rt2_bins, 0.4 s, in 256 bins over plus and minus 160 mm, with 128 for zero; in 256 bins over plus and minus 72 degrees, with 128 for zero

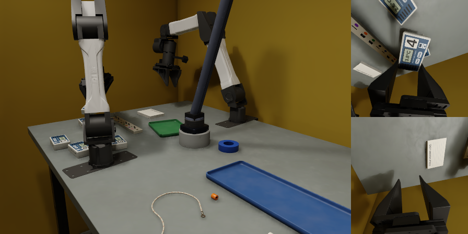R 395 -236 118, -4 22 -97, -2 97 22, 47. L 384 155 96, 20 -13 -97, 75 66 7, 50. Camera -649 635 346, 73 -63 -27, -65 -76 -1

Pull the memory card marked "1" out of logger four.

0 113 205 146 166 129 138 183 96 80 134 136 111 61 121
